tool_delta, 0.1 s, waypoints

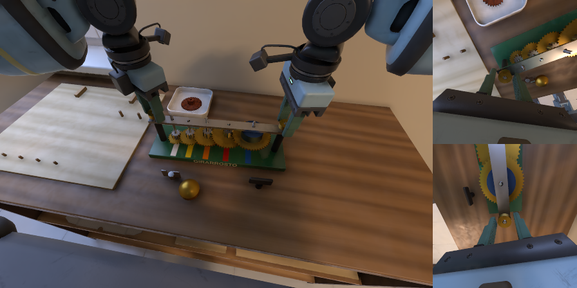R 153 279 271, 0 100 0, -1 0 100, 37. L -146 278 307, 1 100 0, 74 -1 -68, 37. Base. Head 9 52. Camera 1194, 0 79 61, 100 0 0

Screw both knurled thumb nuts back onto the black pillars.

R500500499500500425500 L500500500500500425500 B500500501 E499500
